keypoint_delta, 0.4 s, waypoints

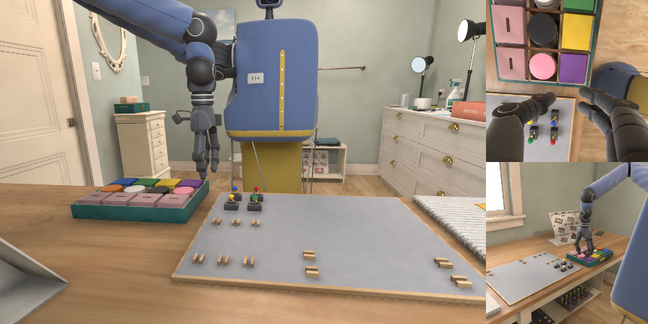R -110 207 723, -1 100 0, 13 0 99, 39, tips 0 -31 176, 15 30 178, -15 30 178. Base. Camera 1059, -1 26 97, 100 2 0

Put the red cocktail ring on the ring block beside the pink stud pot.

R595503467504500513501500487t500506500i500495500m500493500 B500500500
